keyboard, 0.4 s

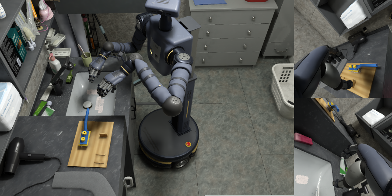R -387 1305 1273, -40 87 -30, -29 -43 -85, 72, tips 15 3 124, 24 90 125, 6 90 125, -10 40 66, -21 39 60. L -248 1077 953, -38 89 -27, 71 46 52, 66, tips 15 -6 124, 21 -87 125, 4 -87 125, -13 -87 122, -27 -89 109. Base. Camera 2323, -3 77 64, 100 3 0

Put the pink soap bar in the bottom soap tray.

R> x1 L> x1 B 0 0 7.9
